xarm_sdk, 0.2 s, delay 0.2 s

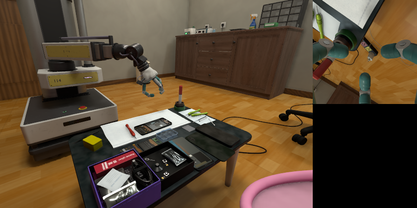R 526 390 364, 25 41 -88, -97 11 -23, 49, tips 0 -33 134, 28 16 134, -28 16 133. Camera 1163 -73 599, -77 54 -35, 58 82 0
arm.set_servo_cartesian([526.3, 390.0, 364.4, -165.6, 25.3, -90.3])
arm.set_gripper_position(295)
arm.move_thumb(0.0, -32.9, 133.6)
arm.move_index(28.1, 16.4, 134.0)
arm.move_middle(-28.1, 16.4, 133.3)

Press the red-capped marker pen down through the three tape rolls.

finish()
